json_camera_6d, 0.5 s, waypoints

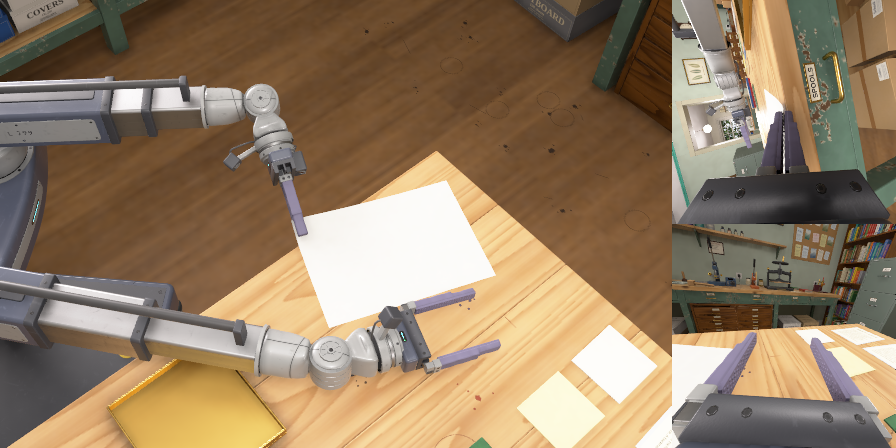R 217 146 1213, 94 -23 23, 32 79 -52, 80. L -61 10 1385, 30 94 -18, -11 23 97, 2. Camera 1177, -1 -55 -84
{"right": {"position": [0.217, 0.146, 1.213], "rotation": [0.059, -0.566, -0.822, 0.322, 0.790, -0.522], "gripper": 0.080}, "left": {"position": [-0.061, 0.010, 1.385], "rotation": [-0.947, 0.270, -0.174, -0.113, 0.227, 0.967], "gripper": 0.002}}

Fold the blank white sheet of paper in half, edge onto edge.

{"right": {"position": [0.217, 0.146, 1.213], "rotation": [0.058, -0.566, -0.822, 0.322, 0.790, -0.521], "gripper": 0.080}, "left": {"position": [-0.060, 0.003, 1.375], "rotation": [-0.932, 0.177, -0.317, -0.253, 0.312, 0.916], "gripper": 0.000}}
